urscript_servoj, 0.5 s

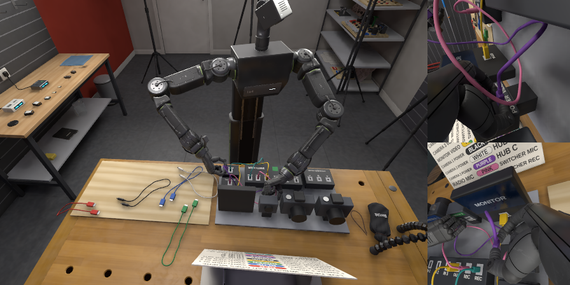R joints 51 82 -76 110 115 -20 54, 476 -257 152, 7 92 -38, 84 -26 -47, 3, tips 14 26 91, 16 46 92, 6 37 53, -9 36 47, -18 35 43. L joints 64 13 -91 65 96 -14 -96, 617 -99 69, 76 -27 -59, 34 94 0, 2, tips 19 -28 90, 15 -48 92, 6 -37 53, -9 -36 47, -18 -36 43. Torso joints 849. Base. Camera 1132 -398 925, -73 10 -68, 16 99 -4
servoj([0.8824, 1.4274, -1.3272, 1.9252, 2.0088, -0.3459, 0.9360]) # right
rq_move(244) # right
set_thumb([0.014, 0.026, 0.091]) # right
set_index([0.016, 0.046, 0.092]) # right
set_middle([0.006, 0.037, 0.053]) # right
set_ring([-0.009, 0.036, 0.047]) # right
set_little([-0.018, 0.035, 0.043]) # right
servoj([1.1219, 0.2257, -1.5904, 1.1418, 1.6837, -0.2379, -1.6764]) # left
rq_move(248) # left
set_thumb([0.019, -0.028, 0.090]) # left
set_index([0.015, -0.048, 0.092]) # left
set_middle([0.006, -0.037, 0.053]) # left
set_ring([-0.009, -0.036, 0.047]) # left
set_little([-0.018, -0.036, 0.043]) # left
set_torso([0.849])
set_base([0.000, 0.000, 0.0000])

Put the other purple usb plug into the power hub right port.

servoj([0.8819, 1.4244, -1.3265, 1.9209, 2.0117, -0.3474, 0.9331]) # right
rq_move(255) # right
set_thumb([0.015, 0.039, 0.085]) # right
set_index([0.018, 0.033, 0.082]) # right
set_ring([-0.009, 0.036, 0.046]) # right
set_little([-0.018, 0.034, 0.044]) # right
servoj([1.1083, 0.2109, -1.5565, 1.1103, 1.7129, -0.2572, -1.7324]) # left
rq_move(255) # left
set_thumb([0.018, -0.048, 0.078]) # left
set_index([0.020, -0.029, 0.079]) # left
set_ring([-0.009, -0.036, 0.046]) # left
set_base([0.000, 0.000, -0.0001])
